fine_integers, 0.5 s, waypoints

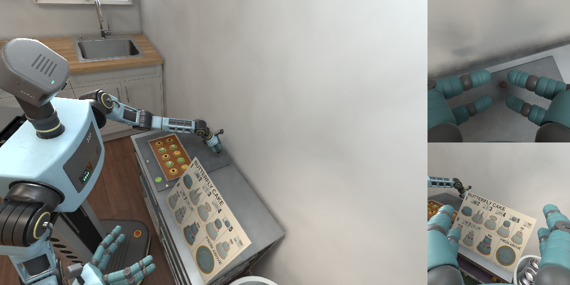R 330 -267 399, 64 77 -7, 76 -60 26, 112, tips 19 -66 131, 19 66 131, -19 66 131, -19 -66 131. L 628 442 49, 60 13 -79, 22 -98 0, 17, tips 19 17 109, 19 -16 109, -19 -16 109, -19 16 109. Base. Camera 455 -445 988, 10 70 -71, 99 -1 14
32996,-26686,39907,-17157,-11049,-18089,11170,1858,-6584,13116,1857,6568,13122,-1857,6568,13122,-1857,-6568,13122,62792,44210,4914,-28898,-3200,-9959,1698,1857,1669,10921,1857,-1649,10915,-1857,-1632,10892,-1857,1640,10938,0,0,0

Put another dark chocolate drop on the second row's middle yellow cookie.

32875,-26672,39958,-17130,-11060,-18102,11170,1858,-6583,13117,1857,6567,13123,-1857,6567,13122,-1857,-6567,13122,65190,43989,3514,-28813,-3221,-10103,1704,1857,1673,10916,1857,-1659,10908,-1857,-1610,10868,-1857,1611,10864,-9,-5,0
